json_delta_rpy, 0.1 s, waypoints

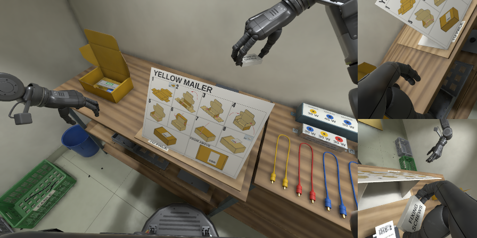R 521 -203 1159, 17 6 -98, -31 95 0, 65, tips 15 7 125, 23 88 126, 6 87 125, -10 43 56, -22 42 51. L 419 368 968, 9 6 -99, -58 82 0, 66, tips 15 -6 124, 24 -87 125, 7 -87 126, -10 -40 66, -22 -39 59. Base. Head 2 50. Camera 80 3 1403, 62 2 -79, 3 -100 0

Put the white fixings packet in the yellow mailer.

{"right": {"position": {"x": -11.7, "y": 119.8, "z": 32.4}, "rotation": {"roll": -0.7, "pitch": 2.2, "yaw": -11.4}, "grip": 0.52, "thumb": {"thumb_x": 0.0, "thumb_y": 13.4, "thumb_z": -1.3}, "index": {"index_x": -0.3, "index_y": -3.1, "index_z": 0.4}, "middle": {"middle_x": -0.2, "middle_y": -9.1, "middle_z": -1.3}, "ring": {"ring_x": 0.2, "ring_y": -0.5, "ring_z": 0.2}, "little": {"little_x": 0.7, "little_y": -0.9, "little_z": 0.5}}, "left": {"position": {"x": -0.7, "y": 0.4, "z": 0.1}, "thumb": {"thumb_x": 0.0, "thumb_y": 0.1, "thumb_z": 0.0}, "index": {"index_x": -0.1, "index_y": 0.2, "index_z": 0.0}, "middle": {"middle_x": 0.0, "middle_y": 0.6, "middle_z": 0.0}, "little": {"little_x": 0.7, "little_y": 0.0, "little_z": -0.6}}, "base": {"forward": 0.1, "left": -0.1, "turn_left": 0.0}, "head": {"pan": 0.5, "tilt": -0.3}}
